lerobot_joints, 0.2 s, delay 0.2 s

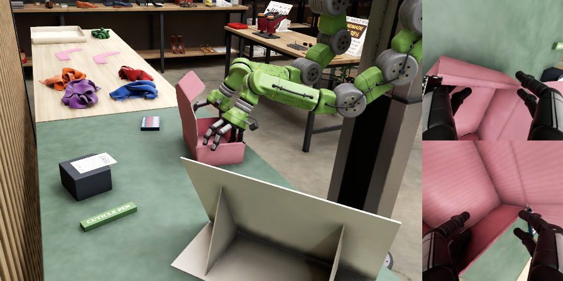R joints 1 -22 57 67 141 87 -167, 562 -259 61, 47 -23 -85, 65 -56 52, 86, tips 18 -48 147, 18 54 146, -18 48 146, -18 -49 147. L joints -33 14 20 70 133 92 17, 603 -49 59, 53 3 -84, 82 20 53, 78, tips 18 48 147, 18 -46 147, -18 -48 146, -18 56 146. Torso joints 731. Base. Camera 1178 936 637, -43 -79 -43, -88 47 4
{"right_j1.pos": 0.6, "right_j2.pos": -22.4, "right_j3.pos": 56.9, "right_j4.pos": 67.5, "right_j5.pos": 140.6, "right_j6.pos": 87.5, "right_j7.pos": -166.8, "right_grip.pos": 68, "right_thumb_x.pos": 18.2, "right_thumb_y.pos": -47.8, "right_thumb_z.pos": 146.6, "right_index_x.pos": 18.4, "right_index_y.pos": 54.0, "right_index_z.pos": 146.2, "right_middle_x.pos": -18.4, "right_middle_y.pos": 48.2, "right_middle_z.pos": 146.4, "right_ring_x.pos": -18.4, "right_ring_y.pos": -49.3, "right_ring_z.pos": 146.7, "left_j1.pos": -33.1, "left_j2.pos": 13.8, "left_j3.pos": 19.9, "left_j4.pos": 69.6, "left_j5.pos": 133.4, "left_j6.pos": 92.4, "left_j7.pos": 17.5, "left_grip.pos": 62, "left_thumb_x.pos": 18.3, "left_thumb_y.pos": 48.1, "left_thumb_z.pos": 146.5, "left_index_x.pos": 18.4, "left_index_y.pos": -46.1, "left_index_z.pos": 146.6, "left_middle_x.pos": -18.4, "left_middle_y.pos": -48.0, "left_middle_z.pos": 146.4, "left_ring_x.pos": -18.4, "left_ring_y.pos": 56.0, "left_ring_z.pos": 145.9, "t1.pos": 730.9, "forward.pos": 0.0, "left.pos": 0.0, "turn_left.pos": 0.0}

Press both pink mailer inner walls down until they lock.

{"right_j1.pos": 1.6, "right_j2.pos": -20.2, "right_j3.pos": 56.3, "right_j4.pos": 63.8, "right_j5.pos": 141.0, "right_j6.pos": 90.5, "right_j7.pos": -168.8, "right_grip.pos": 55, "right_thumb_x.pos": 18.2, "right_thumb_y.pos": -47.7, "right_thumb_z.pos": 146.8, "right_index_x.pos": 18.4, "right_index_y.pos": 8.0, "right_index_z.pos": 139.2, "right_middle_x.pos": -18.4, "right_middle_y.pos": 48.5, "right_middle_z.pos": 146.3, "right_ring_x.pos": -18.4, "right_ring_y.pos": -44.3, "right_ring_z.pos": 146.7, "left_j1.pos": -33.3, "left_j2.pos": 12.3, "left_j3.pos": 19.6, "left_j4.pos": 70.7, "left_j5.pos": 133.7, "left_j6.pos": 90.8, "left_j7.pos": 17.8, "left_grip.pos": 62, "left_thumb_x.pos": 18.3, "left_thumb_y.pos": 48.6, "left_thumb_z.pos": 146.5, "left_index_x.pos": 18.4, "left_index_y.pos": -46.1, "left_index_z.pos": 145.5, "left_middle_x.pos": -18.4, "left_middle_y.pos": -48.3, "left_middle_z.pos": 146.4, "left_ring_x.pos": -18.4, "left_ring_y.pos": 17.6, "left_ring_z.pos": 145.4, "t1.pos": 729.1, "forward.pos": 0.0, "left.pos": 0.0, "turn_left.pos": 0.0}
